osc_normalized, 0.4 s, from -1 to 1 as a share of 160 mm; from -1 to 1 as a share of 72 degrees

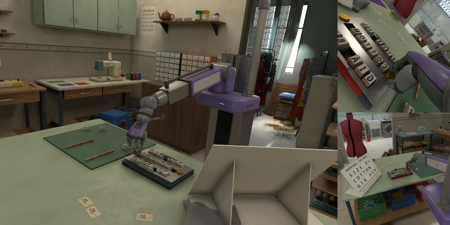R 744 78 47, 0 0 -100, 90 43 0, 19, tips 14 31 121, 24 64 123, 6 64 122, -8 31 77, -18 32 69. Base. Camera 1354 862 518, -68 -68 -27, -72 69 8

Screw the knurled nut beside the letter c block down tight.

[0.000, 0.000, 0.000, -0.002, 0.006, -0.483, 0.97, 0.015, 0.101, -0.046, -0.008, -0.066, -0.019, -0.006, -0.054, -0.020, 0.001, -0.006, -0.025, 0.007, -0.004, -0.033, 0.000, 0.000, 0.000]
